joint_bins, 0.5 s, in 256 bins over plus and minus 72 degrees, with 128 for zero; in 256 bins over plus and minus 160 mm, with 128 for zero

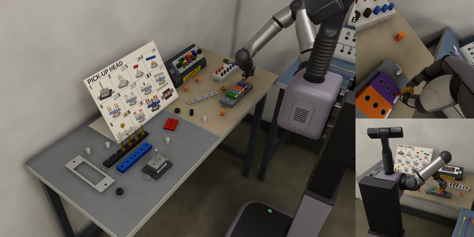R joints 143 43 12 124 86 76 -26, 384 -308 929, 0 0 -100, -9 -100 0, 2, tips 13 28 104, 13 48 105, 5 38 54, -8 36 49. Torso joints 785. Base. Camera -48 1016 1833, 40 -64 -65, -85 -53 0

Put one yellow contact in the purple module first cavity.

124 128 128 127 126 126 130 1 128 128 128 128 128 128 128 128 128 128 128 128 128 128 128 128
